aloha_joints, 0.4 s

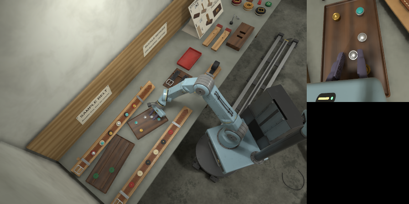R joints 54 40 11 107 66 46 34, 545 -307 22, 72 27 -63, 35 -94 0, 32. Torso joints 447. Base. Camera 639 283 1419, -9 -44 -89, -96 29 -5
[0.944, 0.706, 0.195, 1.869, 1.159, 0.798, 0.591, 0.45, 0.447, 0.000, 0.000, 0.000]

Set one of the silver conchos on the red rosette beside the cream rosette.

[0.943, 0.709, 0.195, 1.868, 1.161, 0.797, 0.590, 0.01, 0.447, 0.000, 0.000, 0.000]
